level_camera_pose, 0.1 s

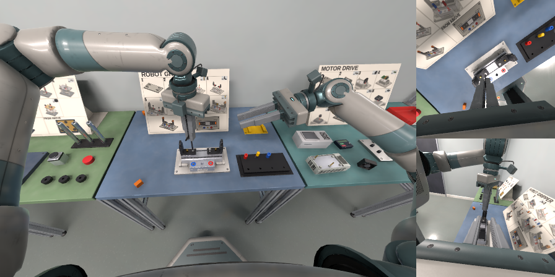R 113 298 352, -94 34 -5, -6 0 100, 28. L -63 359 339, 0 100 0, 91 0 -40, 5. Base. Camera 524, 0 74 67, 100 0 0
R528575338406534495494500600028 L484590335500600500591500460005 B500500500

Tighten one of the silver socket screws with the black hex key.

L485590335500600500599500514004
